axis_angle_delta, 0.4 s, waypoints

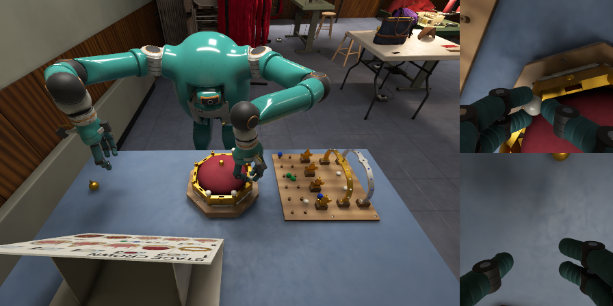R 576 -236 970, -1 -1 -100, -94 -34 1, 40, tips 0 -29 146, 12 28 147, -12 28 147. L 568 203 906, -3 11 -99, 49 -87 -11, 6, tips 0 12 145, 12 -11 146, -12 -11 146. Base. Camera 993 180 1421, -72 -7 -70, -8 100 -2

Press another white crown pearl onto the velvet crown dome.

right position: 0.0 0.0 0.0; gripper: 4.0; thumb: 0.0 0.0 0.0; index: 0.0 0.0 0.0; middle: 0.0 0.0 0.0
left position: 0.0 0.0 -0.2; gripper: 1.4; thumb: 0.0 0.5 0.0; index: 0.0 -0.6 0.0; middle: 0.0 -0.5 0.0
base: 0.0 0.0 0.0
